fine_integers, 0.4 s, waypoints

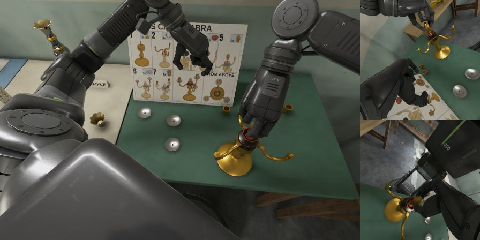R 343 22 234, 0 0 -100, -97 -23 0, 19, tips 16 30 124, 23 65 126, 6 63 125, -10 43 56, -22 42 51. L 423 259 222, 0 -1 -100, -20 98 0, 40, tips 15 -9 116, 15 -84 117, 6 -44 74, -10 -40 66, -21 -39 59. Base. Head 35 57. Camera 68 43 611, 42 32 -85, 58 -82 -2
34301,2188,23435,-24625,19507,-36,1885,1639,3040,12431,2282,6505,12556,617,6346,12468,-1005,4318,5568,-2187,4180,5057,42285,25940,22161,3206,-31203,74,3973,1531,-918,11562,1522,-8410,11651,642,-4372,7385,-994,-4036,6591,-2124,-3891,5934,0,0,0,6162,9884

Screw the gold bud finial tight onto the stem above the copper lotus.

34299,2131,22469,-24596,19480,270,405,2004,6156,11121,2053,4645,11855,579,5103,11955,-1017,4344,5549,-2149,4180,5055,42301,25914,22155,3208,-31199,75,3991,1524,-911,11561,1524,-8427,11653,645,-4324,7370,-1003,-4044,6515,-2090,-3951,5872,2,-4,2,6159,9883
